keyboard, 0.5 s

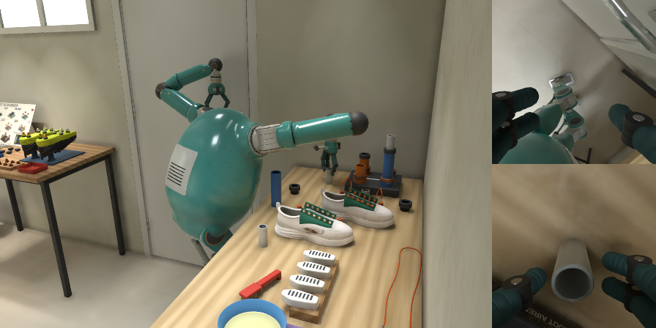R 374 642 1745, -1 100 0, -25 0 97, 45, tips 0 -31 145, 12 31 147, -12 31 146. L -162 402 2037, -1 100 0, 97 1 26, 57, tips 0 37 145, 12 -37 146, -12 -36 146. Base. Camera 710, -1 32 95, 100 3 0

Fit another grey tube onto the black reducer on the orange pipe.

R> f1 x9 thumb 0 3 1 index 0 -4 1 middle 0 -4 1
